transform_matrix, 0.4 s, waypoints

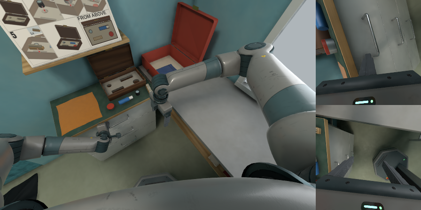R 486 -72 296, 0 0 -100, -91 -42 0, 110. L 583 285 112, 78 14 -61, -60 -10 -79, 0. Base. Head -8 55. Camera 126 -10 938, 57 -8 -82, -14 -99 0
right matrix: 0.421 -0.907 0.001 0.486 -0.907 -0.421 0.003 -0.072 -0.002 -0.002 -1.000 0.296; gripper: 0.110
left matrix: 0.172 -0.599 0.782 0.583 -0.985 -0.105 0.137 0.285 0.000 -0.794 -0.608 0.112; gripper: 0.000
base: 0.000 0.000 0.000
head: -0.140 0.961

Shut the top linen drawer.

right matrix: 0.421 -0.907 0.000 0.486 -0.907 -0.421 0.002 -0.072 -0.002 -0.001 -1.000 0.296
left matrix: 0.175 -0.593 0.786 0.595 -0.985 -0.104 0.141 0.291 -0.002 -0.798 -0.602 0.112
head: -0.143 0.959
